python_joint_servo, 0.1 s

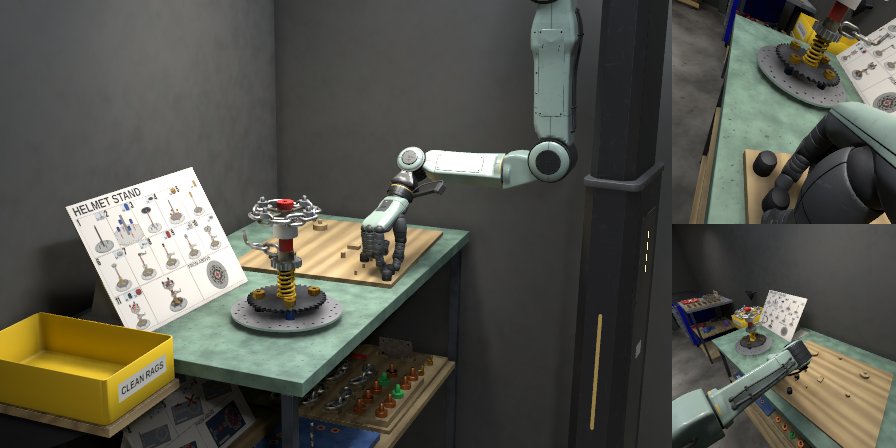R joints -5 -10 99 40 -80 -65, 377 173 33, -14 10 -98, 35 94 4, 9, tips 20 36 149, 21 76 151, 7 52 90, -13 49 80. Torso joints 837. Camera -607 2163 763, 48 -84 -27, -87 -49 0
arm.servo_j([-0.094, -0.174, 1.728, 0.695, -1.403, -1.135])
arm.gripper.move(0.009)
arm.move_thumb(0.020, 0.036, 0.149)
arm.move_index(0.021, 0.076, 0.151)
arm.move_middle(0.007, 0.052, 0.090)
arm.move_ring(-0.013, 0.049, 0.080)
torso.move(0.837)

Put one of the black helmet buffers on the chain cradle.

arm.servo_j([-0.094, -0.175, 1.735, 0.694, -1.407, -1.131])
arm.gripper.move(0.000)
arm.move_thumb(0.021, 0.043, 0.147)
arm.move_index(0.022, 0.069, 0.149)
arm.move_middle(0.007, 0.052, 0.088)
arm.move_ring(-0.013, 0.049, 0.078)
